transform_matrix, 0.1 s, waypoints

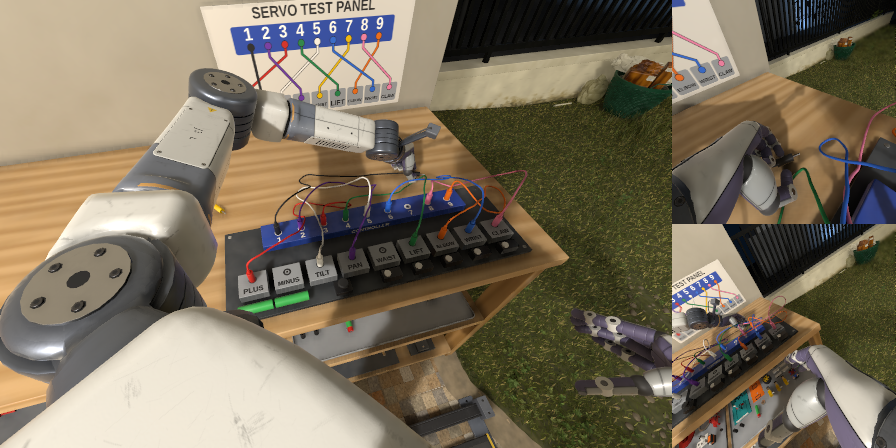R 426 -142 106, -21 82 -53, 98 15 -15, 96, tips 15 -12 123, 21 106 124, 4 106 125, -13 107 122, -28 104 102. L 716 273 10, 23 -40 -89, -87 -50 0, 10, tips 17 -29 106, 17 -65 108, 6 -43 74, -10 -40 66, -21 -40 59. Base. Head 40 50. Camera 109 50 524, 49 41 -77, 64 -77 0
right matrix: 0.043 0.977 -0.208 0.426 0.551 0.150 0.821 -0.142 0.834 -0.149 -0.532 0.106; gripper: 0.096; thumb: 0.015 -0.012 0.123; index: 0.021 0.106 0.124; middle: 0.004 0.106 0.125; ring: -0.013 0.107 0.122; little: -0.028 0.104 0.102
left matrix: 0.446 -0.865 0.230 0.716 -0.766 -0.502 -0.401 0.273 0.462 0.003 -0.887 0.010; gripper: 0.010; thumb: 0.017 -0.029 0.106; index: 0.017 -0.065 0.108; middle: 0.006 -0.043 0.074; ring: -0.010 -0.040 0.066; little: -0.021 -0.040 0.059
base: 0.000 0.000 0.000
head: 0.696 0.874

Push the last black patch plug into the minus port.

right matrix: 0.042 0.977 -0.210 0.425 0.555 0.152 0.818 -0.143 0.831 -0.151 -0.536 0.106
left matrix: 0.443 -0.865 0.235 0.721 -0.763 -0.502 -0.407 0.276 0.470 0.002 -0.883 -0.004; middle: 0.006 -0.044 0.074
head: 0.694 0.873
